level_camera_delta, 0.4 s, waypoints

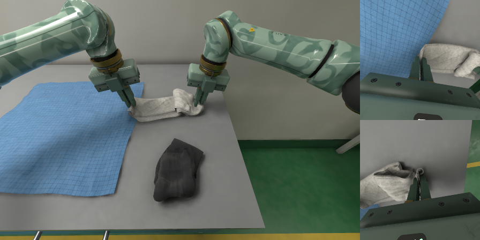R 62 327 371, -17 99 -1, 99 17 -1, 5. L -152 300 343, 14 99 3, 97 -14 19, 5. Base. Head 0 48. Camera 487, 0 74 67, 100 0 0

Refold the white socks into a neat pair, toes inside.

R525483501501500499495 L500500500500500500502 E500500
